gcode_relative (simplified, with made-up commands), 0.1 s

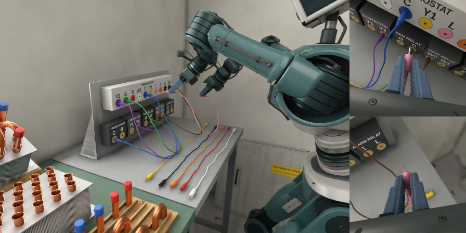R 487 -253 1030, 67 -21 -71, -29 -96 0, 11. L 551 -28 1077, 67 22 -71, 30 -95 -1, 10. Base. Camera 118 815 1253, 42 -86 -30, -89 -45 2

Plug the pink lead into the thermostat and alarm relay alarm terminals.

T1 G91 G1 X11.7 Y2.6 Z-8.8 A0.2 B0.0 C2.0 S0.1
T2 G91 G1 X6.6 Y-7.0 Z-0.6 A0.0 B-0.2 C-2.1 S0.0
